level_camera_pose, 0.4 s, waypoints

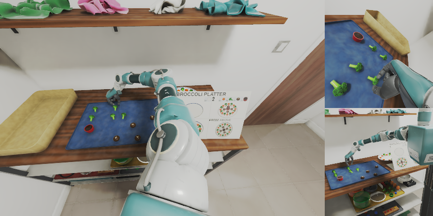R -346 579 562, 1 100 2, -99 1 -14, 11, tips 15 28 125, 16 65 126, 6 43 74, -10 40 66, -21 39 59. Base. Head -76 48. Camera 641, 0 75 67, 100 0 0
R414645390501600502401501486011t500500500i500500500m500500500r500500500l500500500 B500500500 E500500

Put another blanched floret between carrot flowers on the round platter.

R411646389500600502402501482012t500499500m501500500
